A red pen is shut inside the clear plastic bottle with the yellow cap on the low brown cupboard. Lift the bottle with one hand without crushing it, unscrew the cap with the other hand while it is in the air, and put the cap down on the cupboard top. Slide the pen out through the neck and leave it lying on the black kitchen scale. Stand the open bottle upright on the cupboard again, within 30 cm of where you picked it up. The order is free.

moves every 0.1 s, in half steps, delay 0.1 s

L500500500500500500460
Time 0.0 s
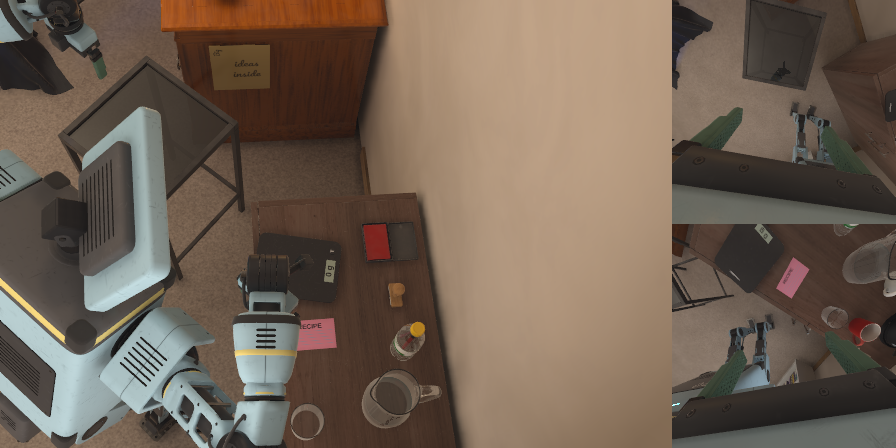C567 R497844345500600500577500436110e492804270 L390840488500600500577500437110e320802462

R503506505501508502500 L494506502498500497460
R509514511504522502500 L483514506497498492460
R518528522509544504500 L465530515497498483471
R529540531515568505500e496496500 L447546521493496474500
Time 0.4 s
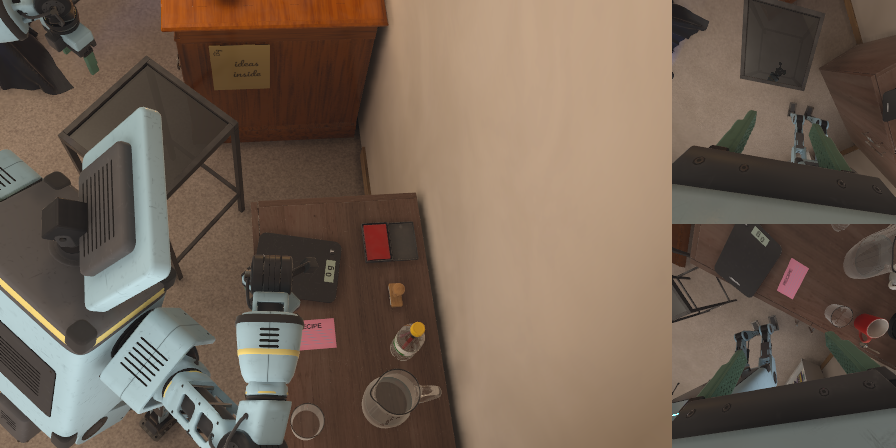C567 R498846347498600502569503427110e492804271 L388843489504600498578496437067e317805462

R540542536521584508500e490496495 L438558522491494468500
R546538535527592509500e487502487 L439564520492494465500
R550530530531592511500e484506482 L449564513494494464500
R555522527535592514500e480506480 L460566508495492463500
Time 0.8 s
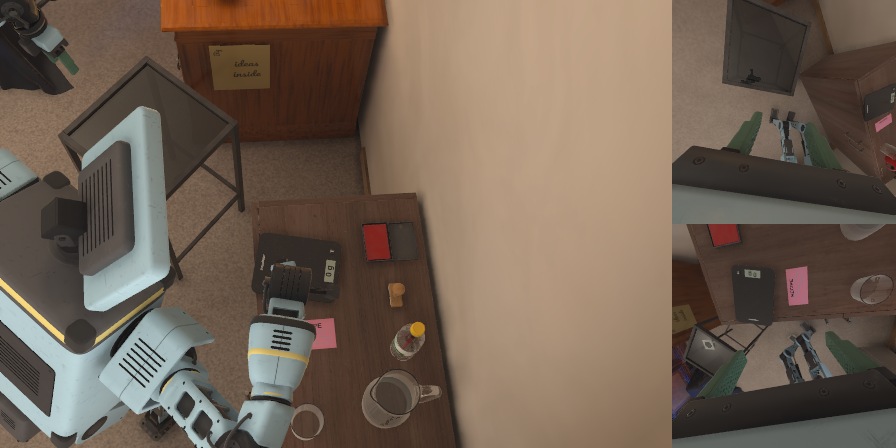C567 R507855355499598520512520403110e491804269 L375855493529595493576473441060e298827463

R557514526536590515500e476502480 L474564504498492463500
R555506524540588518500e470496483 L489562502498494463500
R555498524542584521500e472494485 L510554501498496463500
R554494522544580524500e473490491 L528546499498498463500
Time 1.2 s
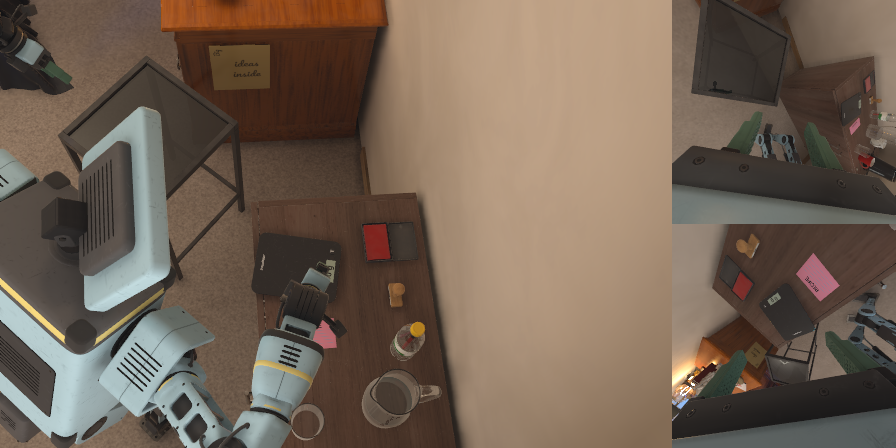C567 R519857360508589544447541426110e486804266 L371869494555583494568451446060e289861459

R554492522546576528500e475488494 L549536495498500463500
R554486522548574531500e478484499 L568524495500504462500
R555484520550574535500 L585508492503508463500
R557484519552572538500 L597494489505512466500
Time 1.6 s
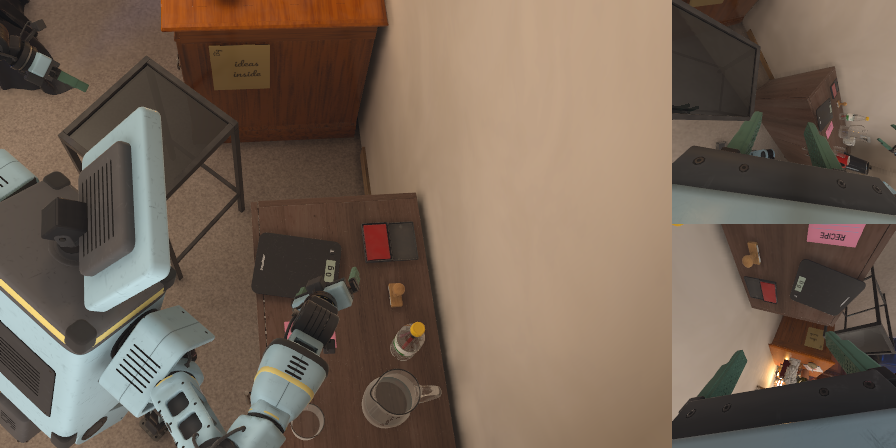C567 R531855365521573565410540484110e481802265 L383876493576565493551434445060e290878454

R555484515553566540500 L597482486503514472500
R551484513554560541500 L589474484504514476500
R549486510554558541500 L579472483503512479500
R543488508551550539500 L568472483504510483500
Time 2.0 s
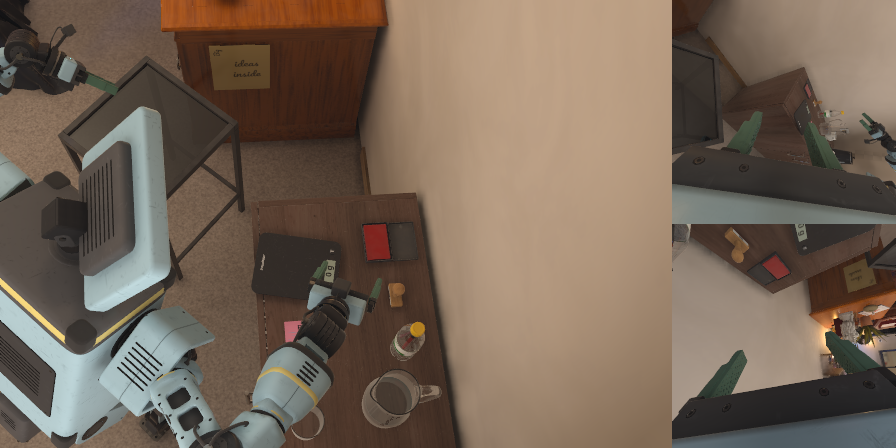C567 R543852369536554576408505540110e480799267 L403872489586549486531427439060e293874459

R539490506547544537500 L560472486506510487500e547522534
R543494504552546541500 L565468483507512489500e571550538
R546496502559550545500 L577460472507516489500
R548500498566550548500 L586454464511518488500
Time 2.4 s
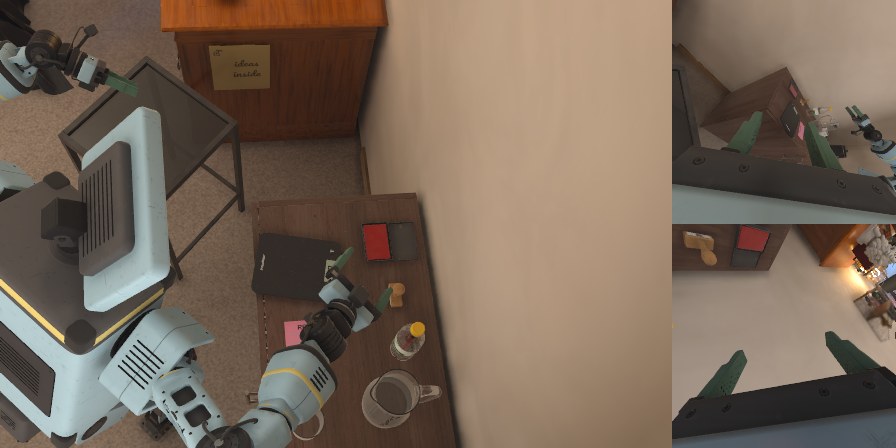C567 R552850370551536578433459562110e484799268 L418866485589540480518428434060e304877467

R546508494570550551500 L586452457511518488500
R544512491570548551500 L586450453512518490500
R539520487570546551500 L584452449515518493500
R535528485573546548500 L581454444517518497500
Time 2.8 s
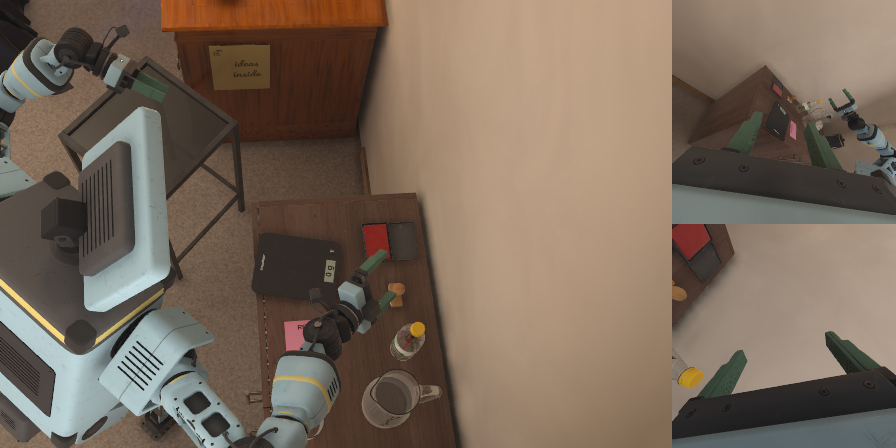C567 R562852368568520571480412544110e493811265 L437855476589536471503433426060e325882477

R532536482575546547500 L580456440518518498500
R526544481574544546500 L579462438521518499500
R519552478577544546500 L580468435523516502500
R512558478577546544500 L578476436528514506500
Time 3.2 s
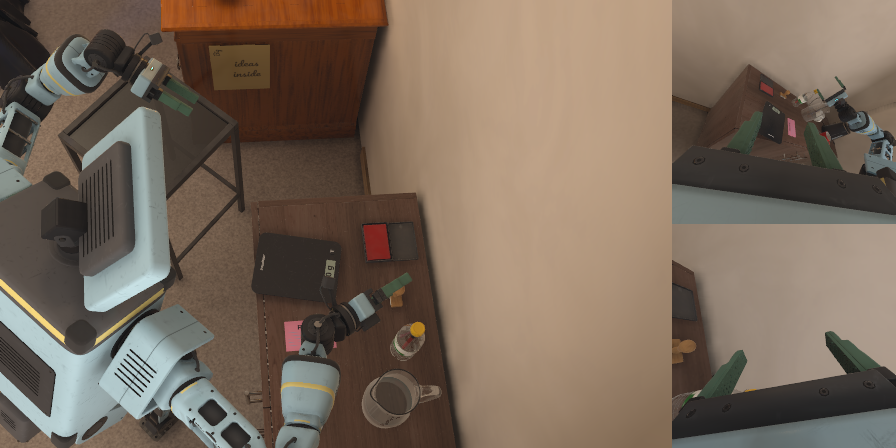C567 R568861365583513554522403489110e503831263 L455847463584540464491445417060e349877482

R506564475576548542500 L578484436531512509500e594440502
R498570475574548538500 L573496447535508511500e582434498
R488574474572550535500 L565506461536504513500e573438492
R478574476570552532500 L552510477530502510500
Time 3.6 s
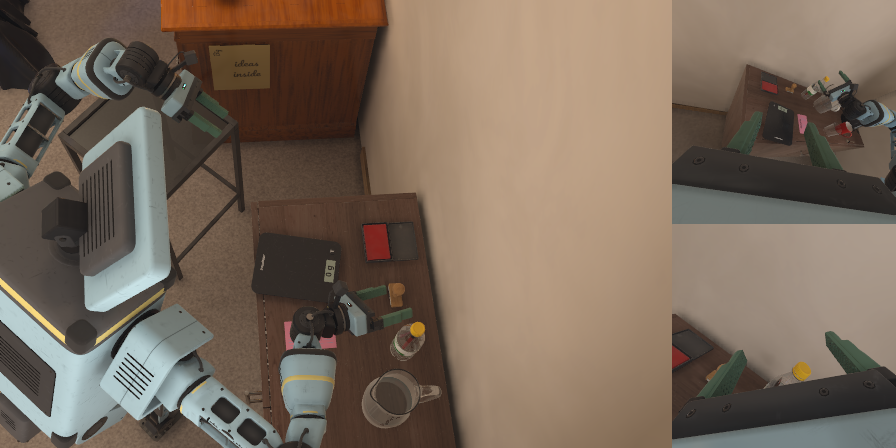C567 R569875360594517530534436430110e510846268 L472844450578555469487466407060e370865483

R472572478566552527500 L534510490521500508500
R464568480559550522500 L515506498512500504500
R460562482552548519500
R465548486540540515500 L498500501
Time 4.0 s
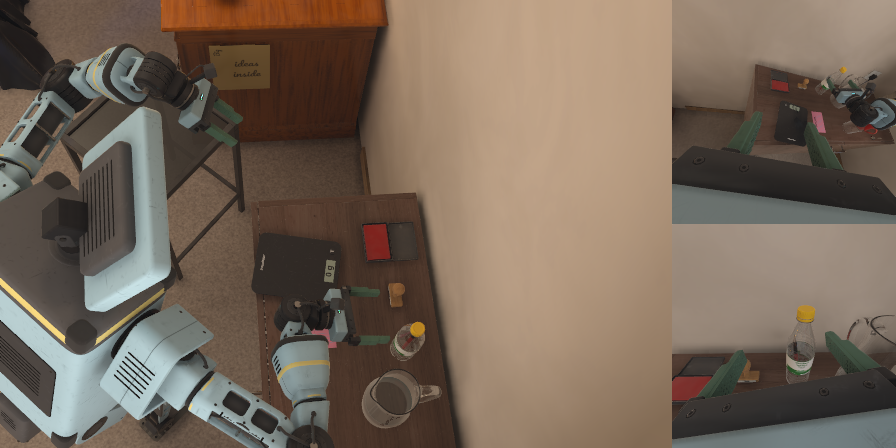C567 R562891355596528504509483402110e517859277 L478846447575562477488478403060e379857481

R477530491527526509500
R487516494513514506500
R493508497504506502500
R500502500 L500500500
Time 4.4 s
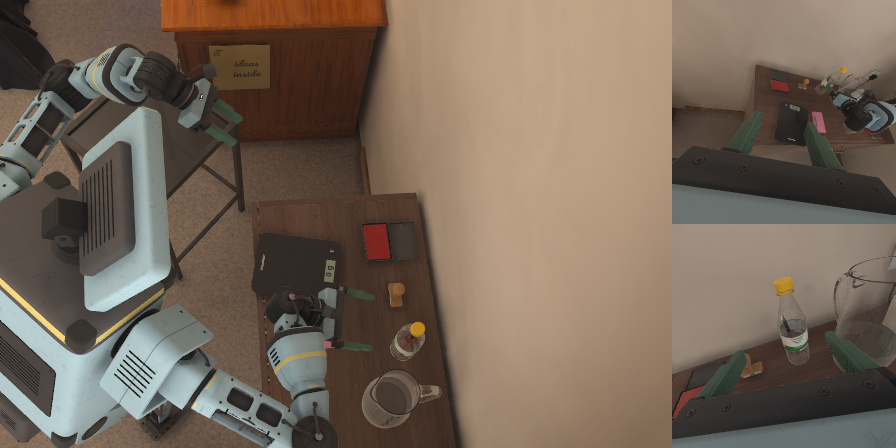C567 R557897353594535493492500400110e519866282 L478846448575562477488478403060e378857481

hold
hold
hold
R511508498500502500484
R525520494500508500500
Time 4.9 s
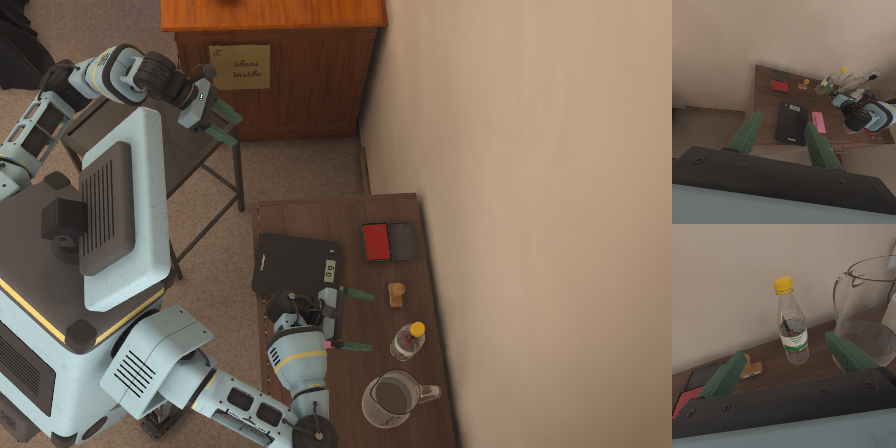C567 R558897353594534492492500400110e519867282 L478846448575562477488478403060e378857481

R546538490500514500500
R564550488500520500500
R573556485500522500500
R573552485500518500496
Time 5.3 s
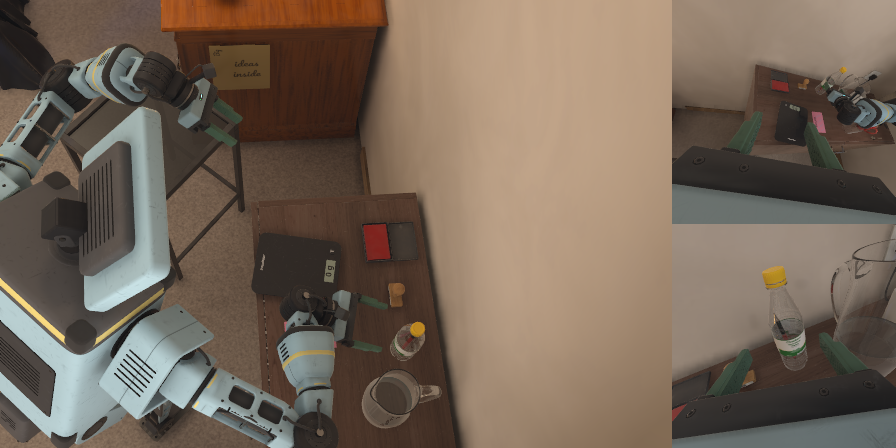C567 R567905352592534483482500402094e520871285 L478846448575562477488478403060e378857481

R569542482500512500500
R563530484500508500480
R553518486
R544510487
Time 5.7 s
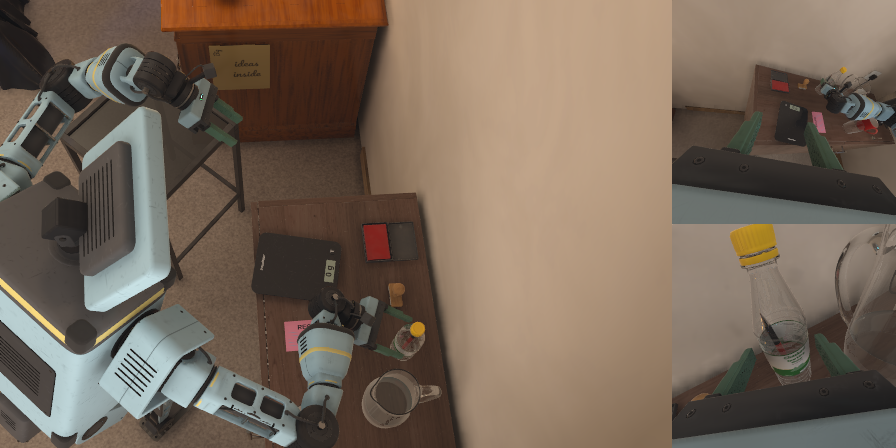C567 R582914348590534473471500404076e520876289 L478846448575562477488478403060e378857481

R530502491
R517500494
R508500497
hold
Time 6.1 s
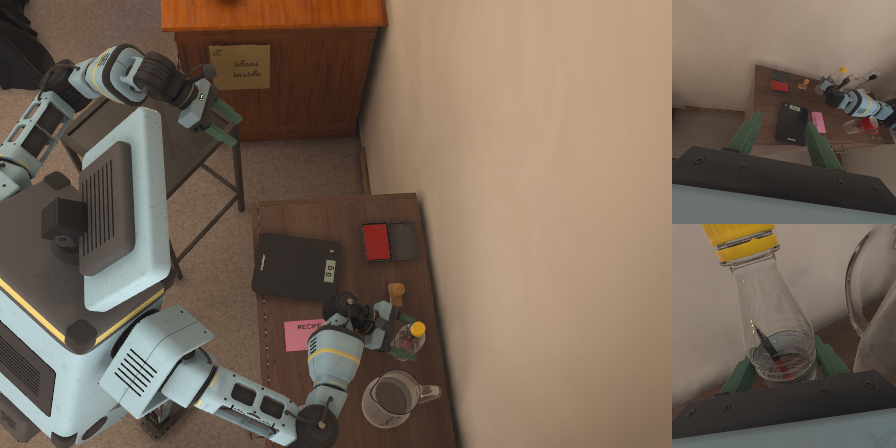C567 R589915346590534473471500404070e520876289 L478846448575562477488478403060e378857481

hold
R500498500500500500497
hold
R500500500500500500497
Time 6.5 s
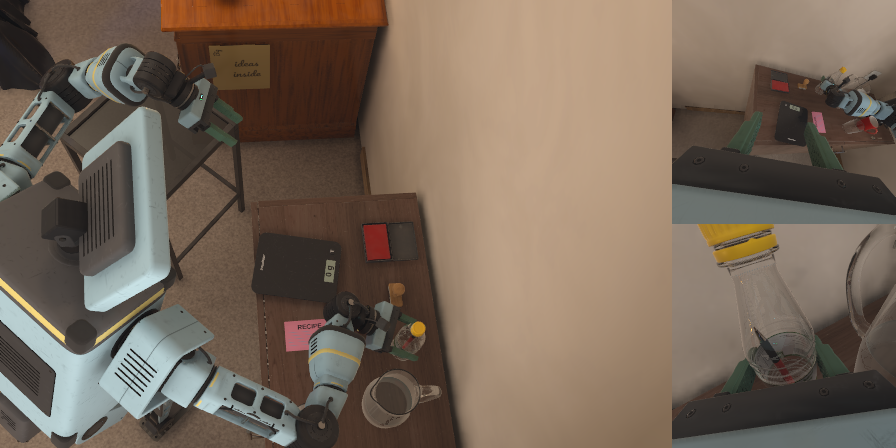C567 R590915346590534473471500404067e520875289 L478846448575562476488478403060e378857481

hold
R500500500500500500497
hold
R498500501500500500497
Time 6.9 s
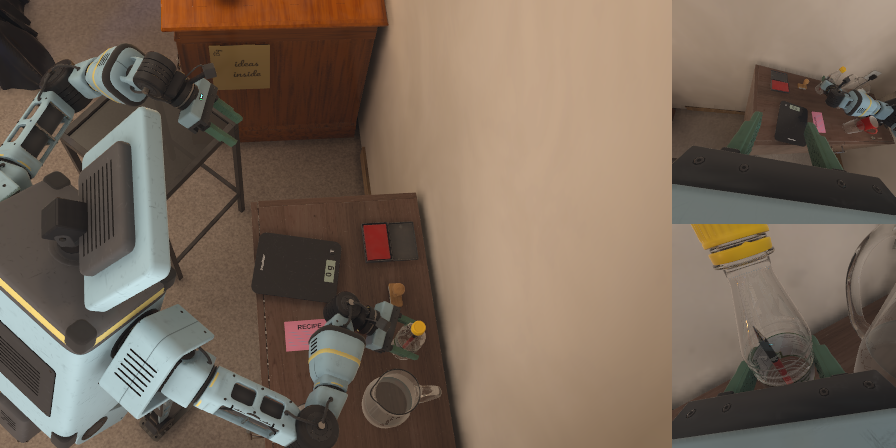C567 R590915346590534473471500404063e520875289 L478846448575562476488478403060e378857481

hold
R500498500
R500488500
R501472502
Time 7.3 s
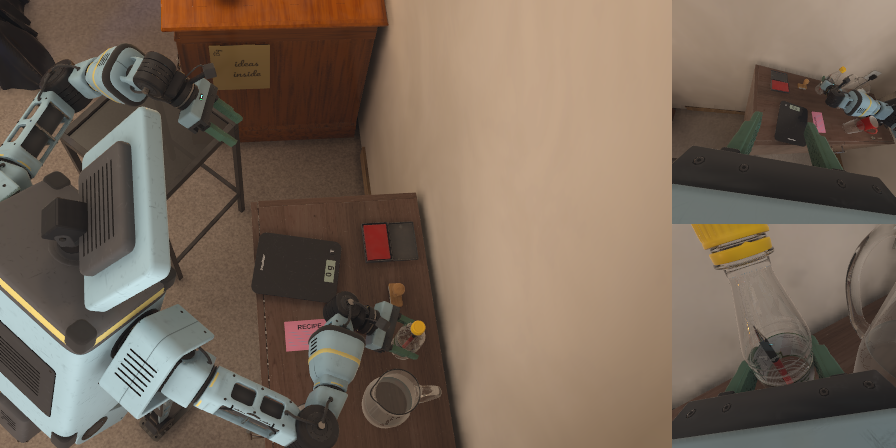C567 R589915346590534473471500404062e520875289 L478846448575562476488478403060e378857481

R499450503499498498500
R494436506
R482436523495492496500
R468446544490484492500e506490506
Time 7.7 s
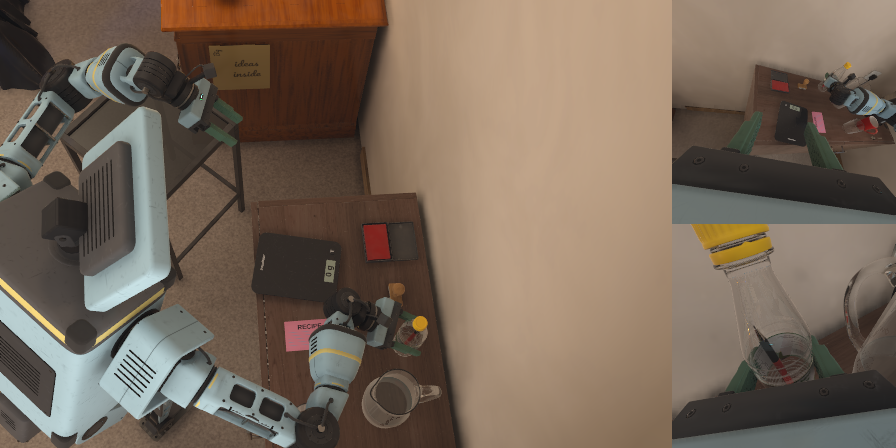C567 R589905347590534474472500404062e520872288 L478846448575562476488478403060e378857481

R454460562485478491500e508500516
R447470574483474487500
R443474581481470486500
R440476581481470486500
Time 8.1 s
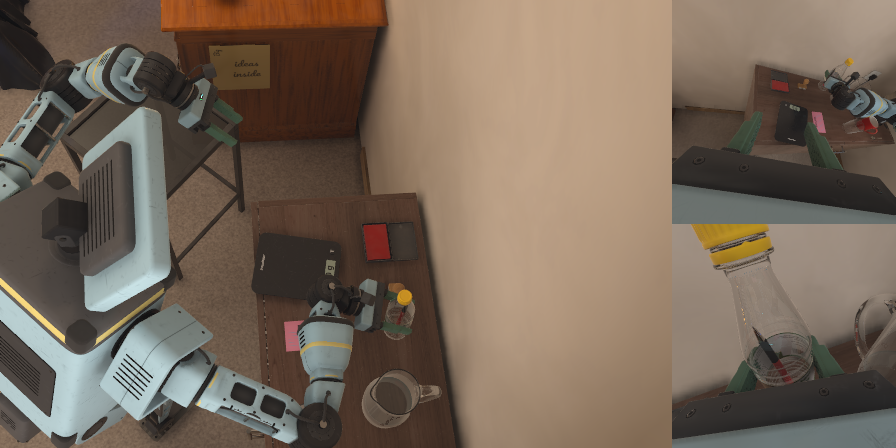C567 R580896359596525485487491401062e522872291 L478846448575562476488478403060e379857481

R440476581483472487500
R438476582481472488500
R440474581481470486500e507514541
R438476582481470486500e507512541
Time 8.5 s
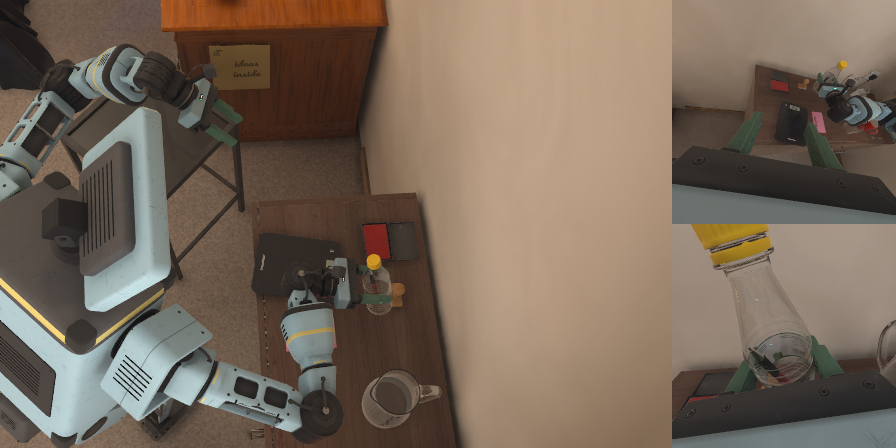C567 R566890377599515504508477403062e523878298 L478846448575562477488478403060e379857481

R438476582481470486500e504514544
R438478582481470488500e504514547
R438478582481470488500e504512547
R436476583481470486500e504508552
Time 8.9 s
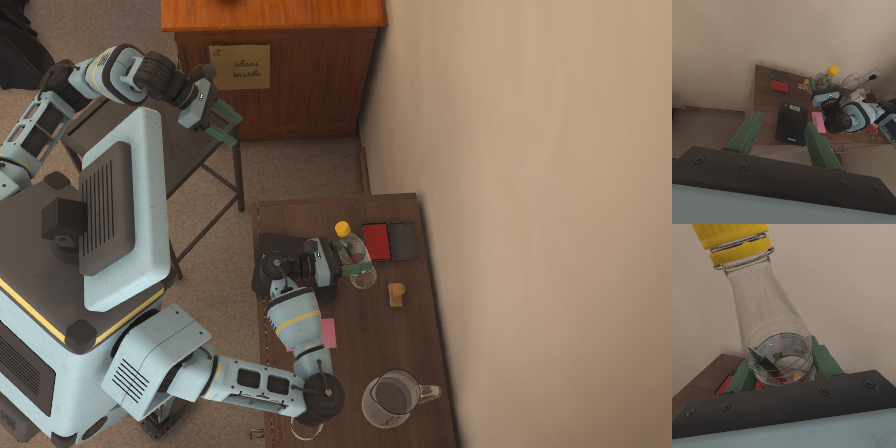C567 R552885395597507525526462411062e524881308 L478846448575562477488478403060e378857481

R435478581481472486500e504504552
R437478580483472487500
R437478580483470487500
R435478581480470487500
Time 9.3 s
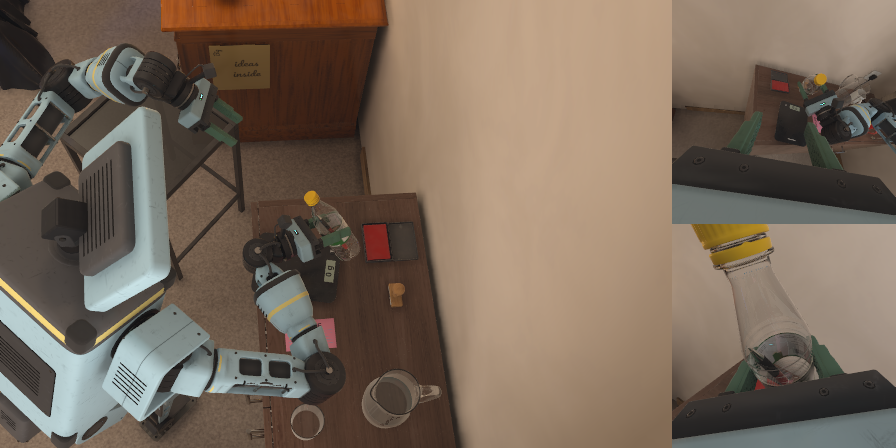C567 R538880412589502545539447425062e525882319 L478846448575562477488478403060e379857481

R434478582480470487500e500490557
R434478582481470488500e500484557
R438480577483472487500e499484555
R442484570484474489500e498486549
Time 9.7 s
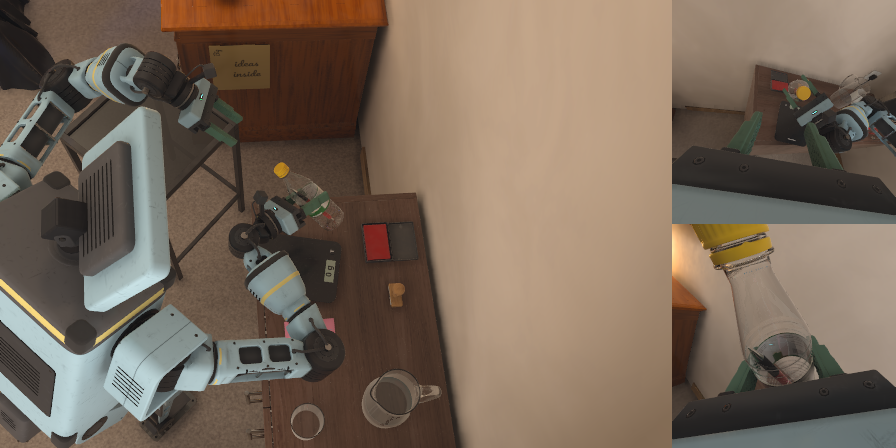C567 R524875430577501563547433443062e524881332 L478846448575562477488478403060e378857481

R457488551487480491500e498488534
R471490533492486495500
R486496516
R496496505500498500500
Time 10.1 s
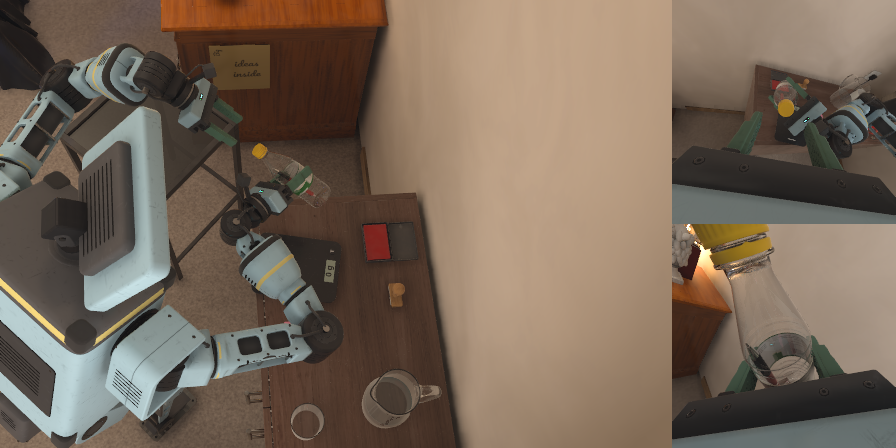C567 R514872442567503574550424458062e524878340 L478846448575562476488478403060e378857481

hold
R502500499
hold
hold
L508508497500500500494
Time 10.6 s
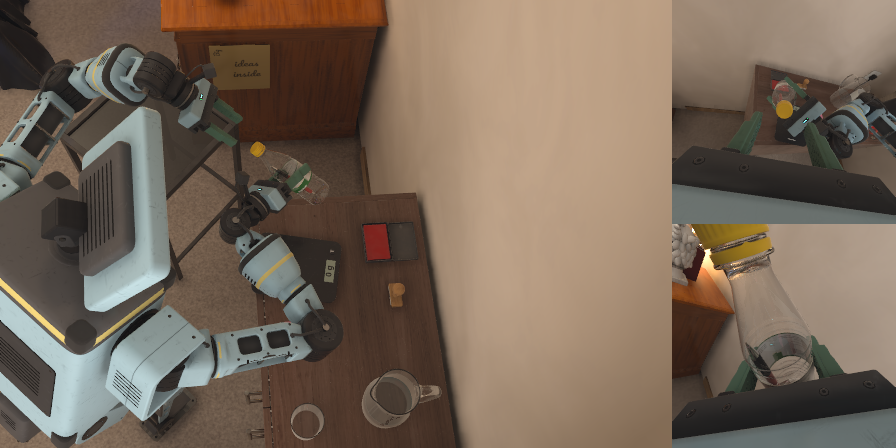C567 R513872443566503575550424458062e524878341 L478846448575562476488478403060e378857481

L516518492
L527532487500498500494
L535540485
L536536486500500500494
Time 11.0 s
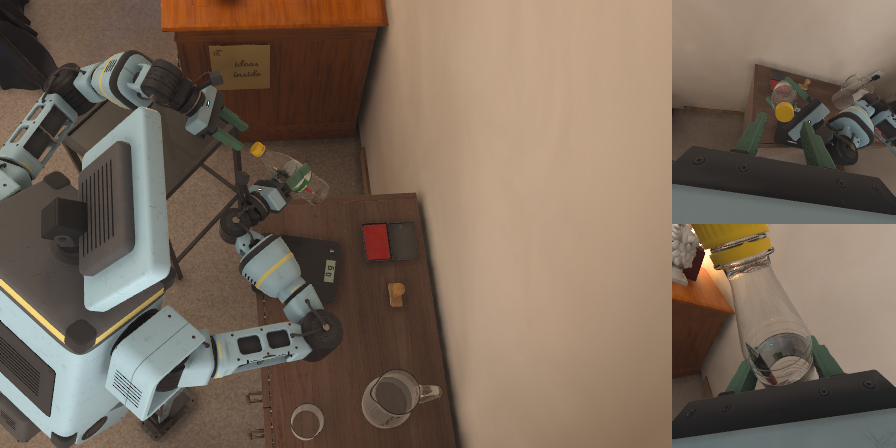C567 R514872443566503575550424458062e524878341 L482851446575562477489478403048e381859480

L531528490
L522520493
L512512497
L504504500
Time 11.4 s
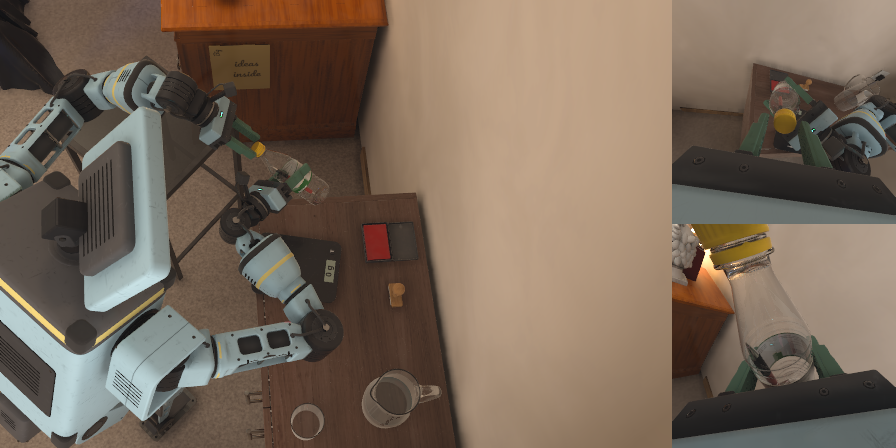C567 R514872443566503575550424458062e524878341 L488857444575562477488478403042e385862478

L502500499
L499500498500500500494
L500500500
hold
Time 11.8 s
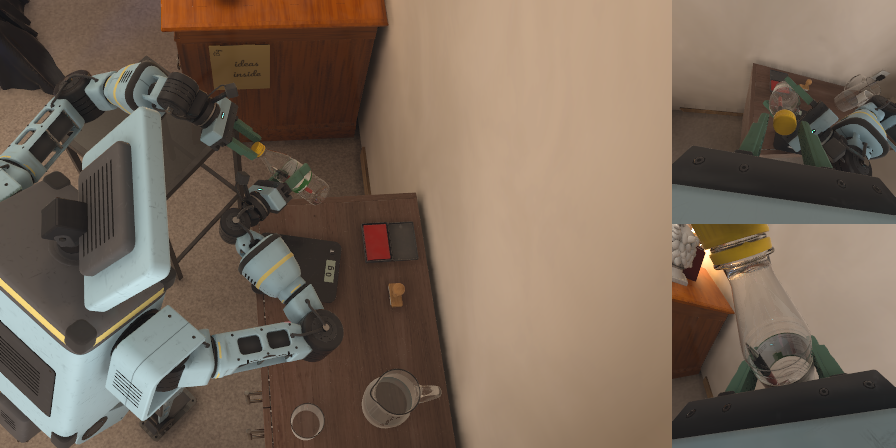C567 R514872443566503575550424458062e524878341 L489857443575562477488478403037e385862477

L500500500500500500494
hold
L500500500500500500494
hold
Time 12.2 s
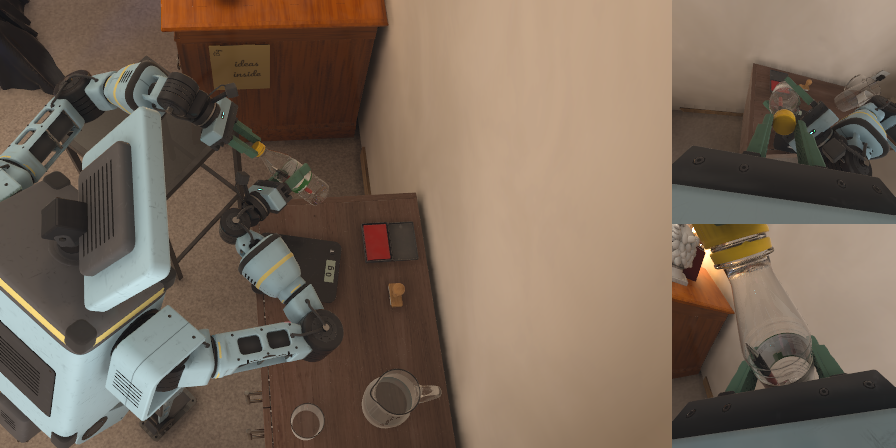C567 R513872443566503575550424458062e524878341 L489857443575562477488478403031e385862477

hold
L500500500495496503500
L500500500467472511500
L500500500435444520500
L499500498419432525500
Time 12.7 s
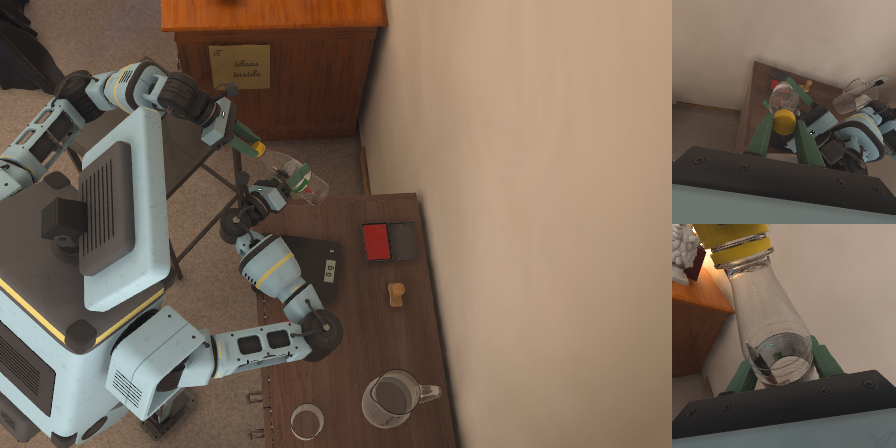C567 R513872443566504575551424459062e524878340 L489857444575563477497469405031e386862477

L499500498414430526500
L498500501416432525500
L498500501418434524500
L500498500416432525500e512524490
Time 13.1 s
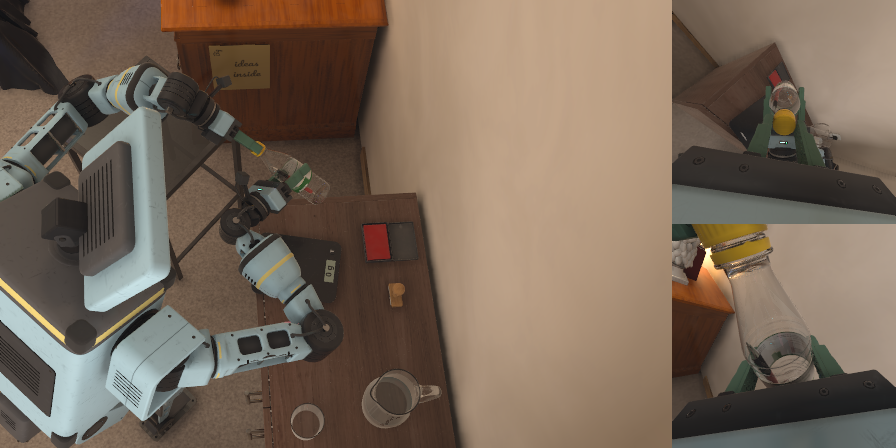C567 R513872443566503575550424459062e524878340 L489857443574563477547427450031e387865476

L500498500416430525500
L500500500418430524500
L498498501418432524500
L499500503418432524500
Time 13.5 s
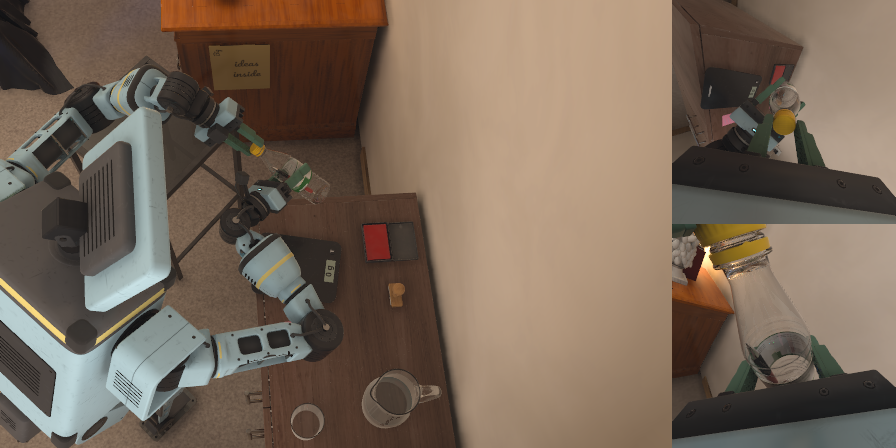C567 R514872443566503575550424458062e524878341 L488857443574563477567432528031e390869474

L501498502418432524500
L501500502419430525500e514524484
L498500501419430525500
L498500501421430524500
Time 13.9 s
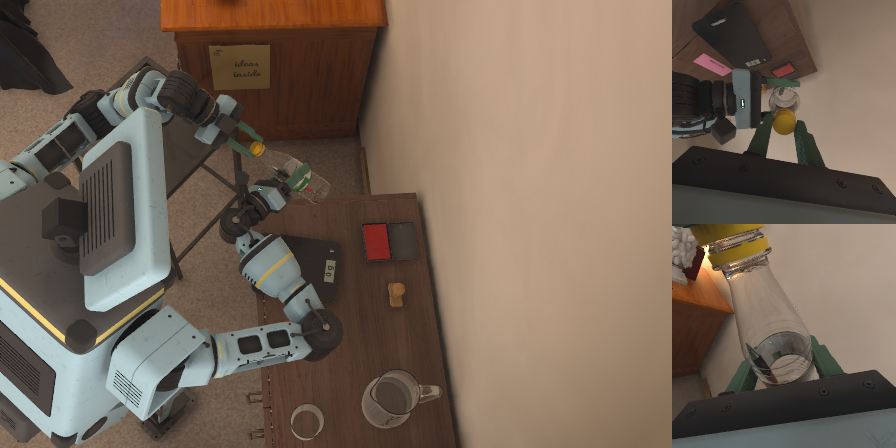C567 R514872443566503575550424458062e524878341 L488857443574563476545481587031e393874471

L499500503421432524500
L499498503419430525500
L499500503419430525500e520522476
L499500503420430527500
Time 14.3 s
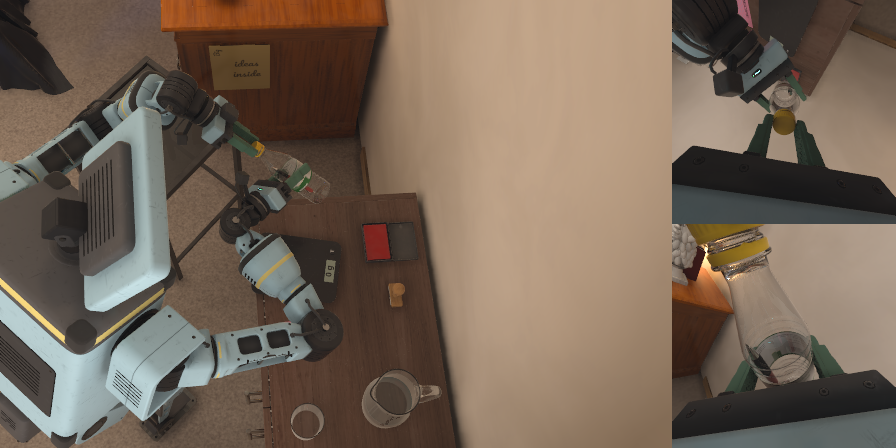C567 R513872443566503575550424458062e524878341 L488857443575562476494542590031e396878468

L499500503420430527500
L499500503420430527500
L498500501420432527500e526518470
L498500501418432528500
